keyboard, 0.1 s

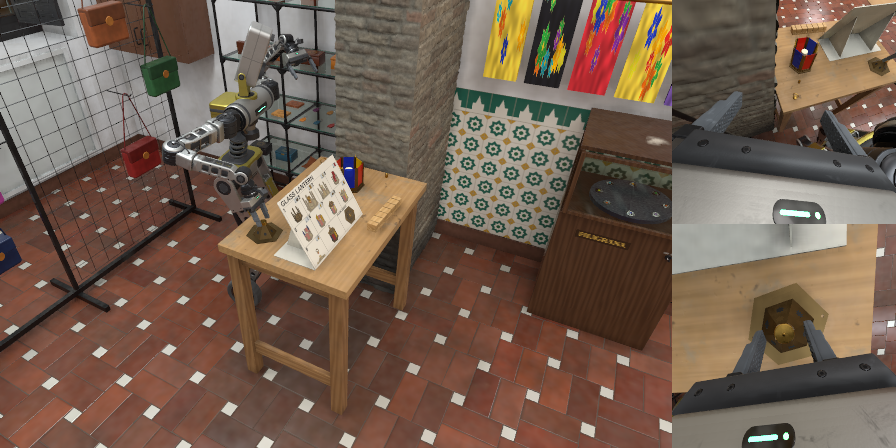R -311 1153 1601, 30 95 -12, -38 0 -93, 54. L -159 817 2409, 49 63 -60, -82 9 -57, 110. Base. Camera 1223, 0 59 81, 100 1 0

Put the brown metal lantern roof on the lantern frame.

R> f1
